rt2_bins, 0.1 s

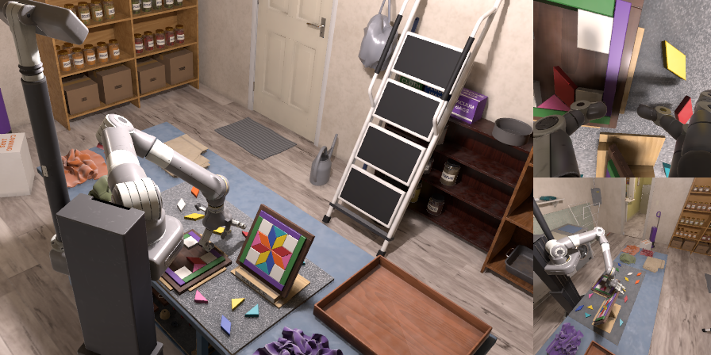R 482 -58 70, 5 -1 -100, 95 -31 6, 46, tips 0 -36 158, 30 124 158, 0 33 160, -30 125 157. Base. Camera -903 -674 1435, 79 25 -57, 34 -94 6

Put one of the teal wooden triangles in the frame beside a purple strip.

0 147 116 129 128 128 135 178 128 128 128 128 128 128 128 128 128 128 128 128 128 128 128
